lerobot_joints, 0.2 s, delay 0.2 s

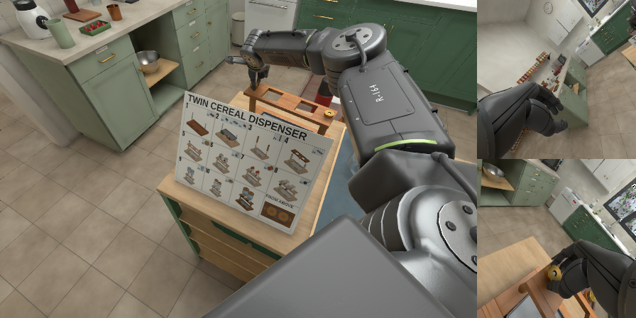R joints 96 43 -121 54 74 -52 70, 671 -461 180, 0 0 -100, 69 -72 0, 21, tips 9 23 104, 19 57 105, 1 54 104, -9 36 47, -18 35 43. L joints 116 73 -94 96 103 -51 -9, 572 330 455, 36 -11 -93, -79 50 -36, 16, tips 13 -25 105, 20 -53 105, 5 -54 106, -8 -34 55, -18 -33 50. Torso joints 853. Base. Head -33 52. Camera 117 -41 636, 52 -33 -79, -54 -84 0
{"right_j1.pos": 96.0, "right_j2.pos": 43.2, "right_j3.pos": -121.4, "right_j4.pos": 53.8, "right_j5.pos": 73.9, "right_j6.pos": -52.3, "right_j7.pos": 70.2, "right_grip.pos": 25, "right_thumb_x.pos": 9.2, "right_thumb_y.pos": 22.8, "right_thumb_z.pos": 103.9, "right_index_x.pos": 19.0, "right_index_y.pos": 57.4, "right_index_z.pos": 105.1, "right_middle_x.pos": 1.4, "right_middle_y.pos": 54.3, "right_middle_z.pos": 104.2, "right_ring_x.pos": -8.6, "right_ring_y.pos": 36.2, "right_ring_z.pos": 46.7, "right_little_x.pos": -18.2, "right_little_y.pos": 34.8, "right_little_z.pos": 42.7, "left_j1.pos": 116.0, "left_j2.pos": 73.2, "left_j3.pos": -93.9, "left_j4.pos": 96.3, "left_j5.pos": 102.5, "left_j6.pos": -51.3, "left_j7.pos": -8.8, "left_grip.pos": 20, "left_thumb_x.pos": 12.9, "left_thumb_y.pos": -24.7, "left_thumb_z.pos": 104.6, "left_index_x.pos": 19.7, "left_index_y.pos": -53.2, "left_index_z.pos": 105.3, "left_middle_x.pos": 5.3, "left_middle_y.pos": -53.8, "left_middle_z.pos": 105.6, "left_ring_x.pos": -7.9, "left_ring_y.pos": -34.0, "left_ring_z.pos": 55.3, "left_little_x.pos": -17.7, "left_little_y.pos": -33.0, "left_little_z.pos": 50.2, "t1.pos": 853.0, "forward.pos": 0.0, "left.pos": 0.0, "turn_left.pos": 0.0, "pan.pos": -32.5, "tilt.pos": 52.0}

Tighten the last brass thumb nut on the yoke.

{"right_j1.pos": 96.0, "right_j2.pos": 42.9, "right_j3.pos": -121.4, "right_j4.pos": 53.5, "right_j5.pos": 74.0, "right_j6.pos": -52.6, "right_j7.pos": 70.4, "right_grip.pos": 33, "right_thumb_x.pos": 8.5, "right_thumb_y.pos": 19.7, "right_thumb_z.pos": 104.1, "right_index_x.pos": 17.9, "right_index_y.pos": 60.0, "right_index_z.pos": 105.1, "right_middle_x.pos": 0.2, "right_middle_y.pos": 57.7, "right_middle_z.pos": 104.5, "right_ring_x.pos": -9.0, "right_ring_y.pos": 35.7, "right_ring_z.pos": 47.1, "right_little_x.pos": -17.8, "right_little_y.pos": 34.8, "right_little_z.pos": 42.7, "left_j1.pos": 116.0, "left_j2.pos": 73.2, "left_j3.pos": -93.9, "left_j4.pos": 96.3, "left_j5.pos": 102.5, "left_j6.pos": -51.3, "left_j7.pos": -8.8, "left_grip.pos": 21, "left_thumb_x.pos": 12.9, "left_thumb_y.pos": -24.5, "left_thumb_z.pos": 104.6, "left_index_x.pos": 20.2, "left_index_y.pos": -52.9, "left_index_z.pos": 105.3, "left_middle_x.pos": 5.2, "left_middle_y.pos": -53.5, "left_middle_z.pos": 105.5, "left_ring_x.pos": -7.9, "left_ring_y.pos": -34.0, "left_ring_z.pos": 55.4, "left_little_x.pos": -17.5, "left_little_y.pos": -33.1, "left_little_z.pos": 50.2, "t1.pos": 853.0, "forward.pos": 0.0, "left.pos": 0.0, "turn_left.pos": 0.0, "pan.pos": -32.5, "tilt.pos": 52.0}
